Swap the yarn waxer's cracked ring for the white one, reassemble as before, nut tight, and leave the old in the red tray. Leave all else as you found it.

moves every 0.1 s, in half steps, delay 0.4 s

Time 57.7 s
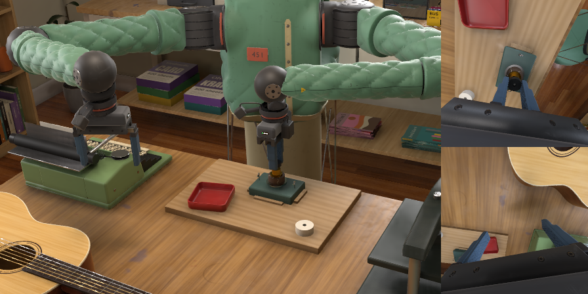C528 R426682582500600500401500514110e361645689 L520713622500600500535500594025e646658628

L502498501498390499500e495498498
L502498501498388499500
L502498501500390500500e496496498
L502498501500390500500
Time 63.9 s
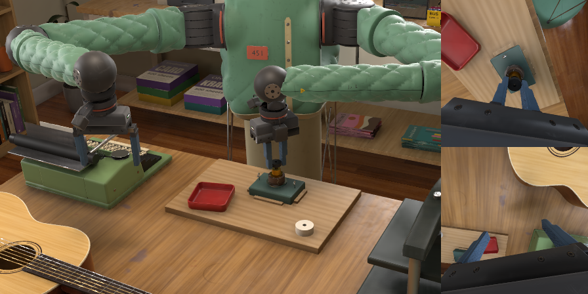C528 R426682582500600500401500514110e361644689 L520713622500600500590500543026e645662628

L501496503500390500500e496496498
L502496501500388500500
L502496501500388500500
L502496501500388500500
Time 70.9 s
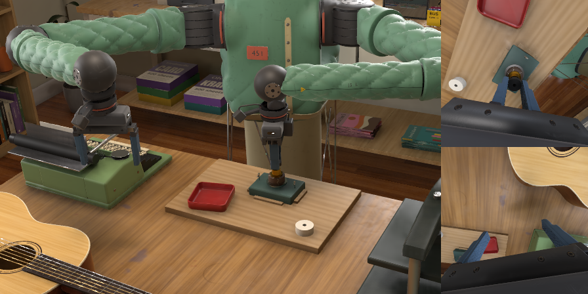C528 R426682582500600500401500514110e361644689 L520712622500600500497500600026e645660628

L502498501499388502500
L502498501498388499500e495496498
L502498501498390499500
L502498501499388502500e500498500
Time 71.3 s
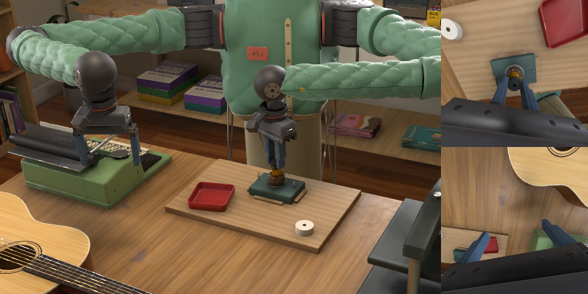C528 R426682582500600500401500514110e361645689 L520712622500600500424500565026e645658628

L502498501500388500500
L502498501500390500500
L502498501497390501500e498496499
L502498501500386500500
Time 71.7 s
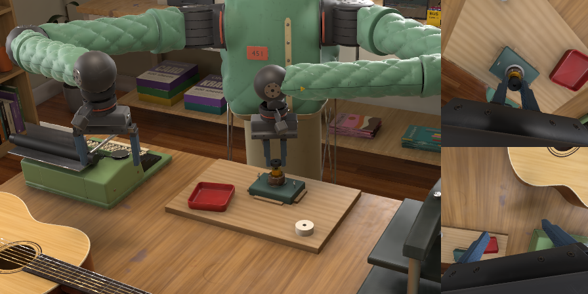C528 R426682582500600500401500514110e361645689 L520712622500600500401500487026e646657628

L502498501500396500510
L502498501498436499500
L504498502498478499500
hold
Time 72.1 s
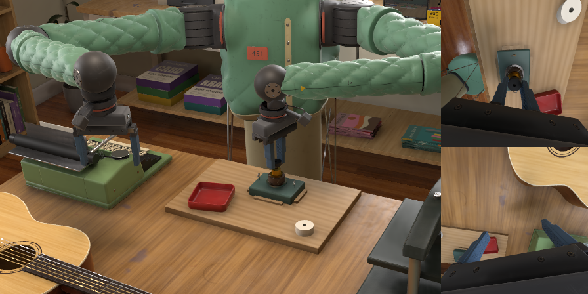C528 R426682582500600500401500514110e361645689 L520712622500600500443500418026e645655628

L501496503499508502500
L501496503500544500500e499506497
L501498503500580500500
L501498503500598500500e499510497
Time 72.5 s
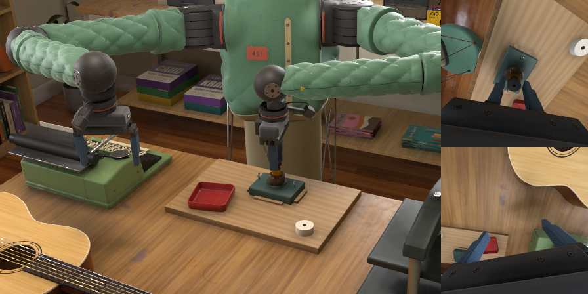C528 R426682582500600500401500514110e361645689 L520713622501600500469500405036e645655628

L502498501500600500500
L502496501500602500500
L501498503500604500500e493514497
L501498503500602500500
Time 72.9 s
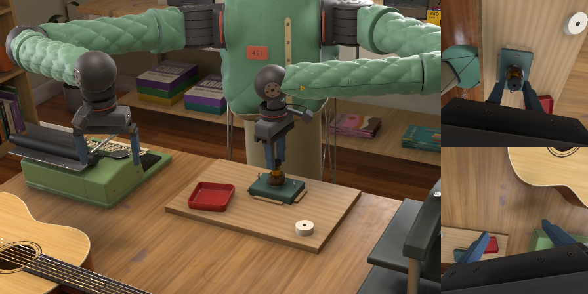C528 R426682582500600500401500514110e361644689 L520713622500600500427500431036e646656628

L502498501500600500500
L504498502500602500500e496508498
L504498502500600500500
L502496501500602500500
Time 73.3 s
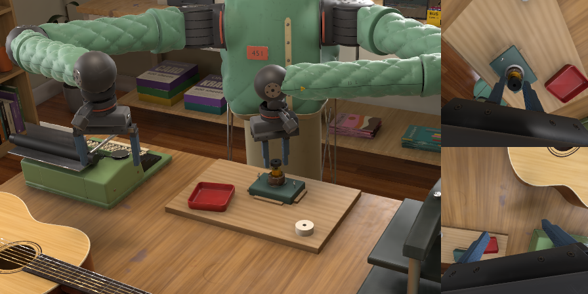C528 R426682582500600500401500514110e361644689 L520712622500600500400500501036e645657628

L501498503500600500500
L501498503500600500500e493508497
L502496501500600500500
L502496501498602499500
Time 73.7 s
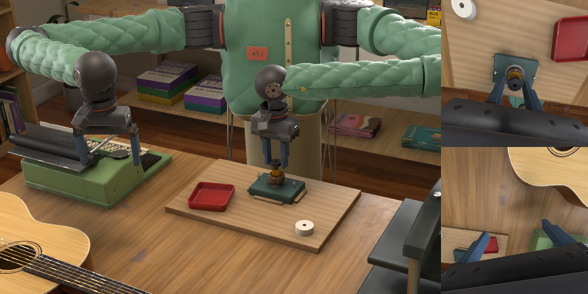C528 R426682582500600500401500514110e361645689 L520712622500600500422500563036e646658628

L503498503498602499500e493512497
L501498503500600500500
L502498501500602500500
L502498501500602500500e495508498
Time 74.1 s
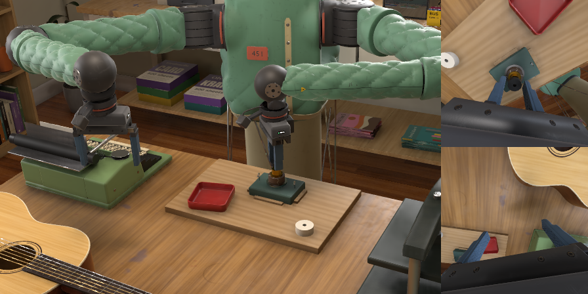C528 R426682582500600500401500514110e361644689 L520712622500600500487500599036e646659628

L502496501500602500500
L501496503500602500500
L503498503500596500500e495512498
L504498502500558500500
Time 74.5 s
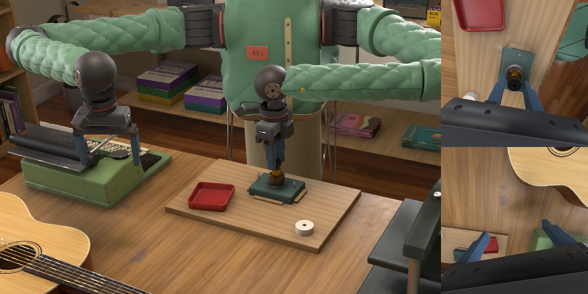C528 R426682582500600500401500514110e361644689 L520713622500600500567500574036e645661628

L502498501500520500500
hold
L501496503499500502464
hold
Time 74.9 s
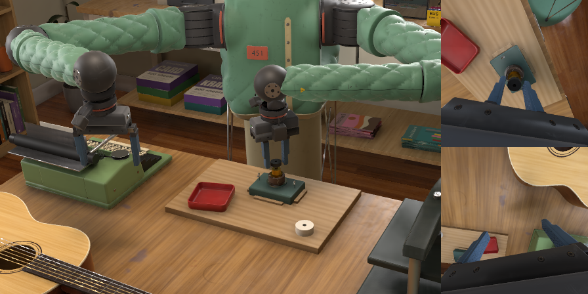C528 R426682582500600500401500514110e361644689 L520712622500600500598500520036e645661628

hold
hold
hold
hold
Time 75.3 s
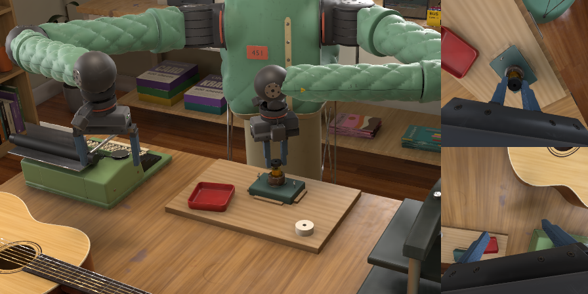C528 R426682582500600500401500514110e361644689 L520712622500600500598500519026e646662628

hold
L502496501500458500500
L502496501500414500500e496498498
L502496501500396500500
L502496501498398499500
L502496501498398499500
L502496501500396500500e495498498
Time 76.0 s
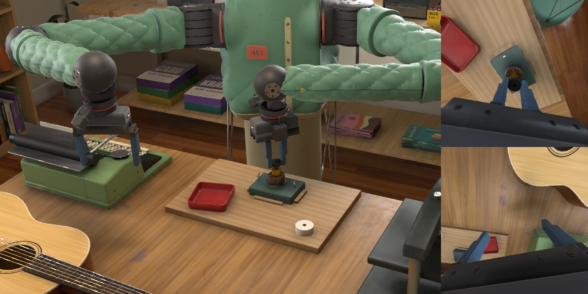C528 R426682582500600500401500514110e361644689 L520712622500600500588500548025e645661628

L502496501499398502500
L502496501498398499500
L504494502498398499500e496496498
L502494501500398500500
